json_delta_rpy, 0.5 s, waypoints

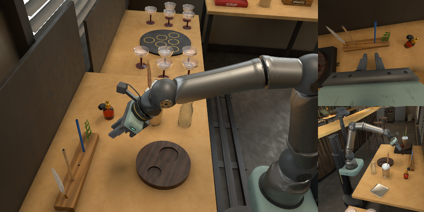R 652 28 1048, 65 -4 -76, -6 -100 0, 22. Base. Camera 504 571 1653, 2 -74 -67, -100 -7 4

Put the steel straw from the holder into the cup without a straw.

{"arm": {"position": {"x": 86.5, "y": 80.8, "z": 8.7}, "rotation": {"roll": 0.3, "pitch": -0.2, "yaw": 12.3}}, "base": {"forward": 0.0, "left": -0.2, "turn_left": 0.0}}
